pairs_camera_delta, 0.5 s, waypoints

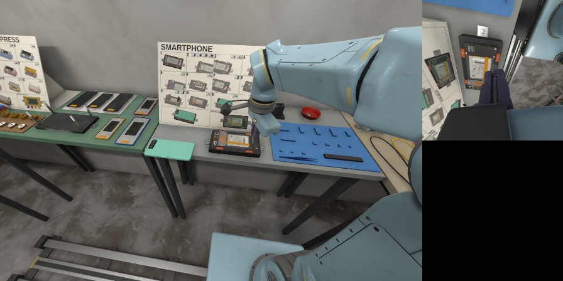R 132 -26 480, 2 69 72, 22 70 -68, 7. Base. Head 8 46. Camera 426, 0 -70 -72

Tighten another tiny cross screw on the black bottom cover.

position x=+4 y=+3 z=+4 rotation rx=+0.2 ry=+39.2 rz=+41.5 grip=-6 | base forward=+0 left=+0 turn_left=+0.0
